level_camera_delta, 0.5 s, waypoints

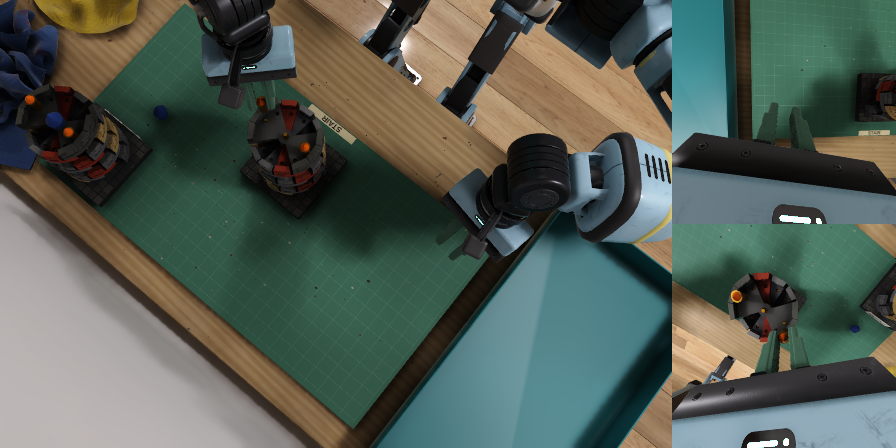R -109 848 330, 3 98 -21, -99 1 -10, 14. L 160 918 138, -34 90 -27, -63 -1 78, 18. Base. Camera 1080, -1 98 18, 100 1 0

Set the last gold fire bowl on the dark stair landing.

R502522490501500500486 L500500500 B500500500
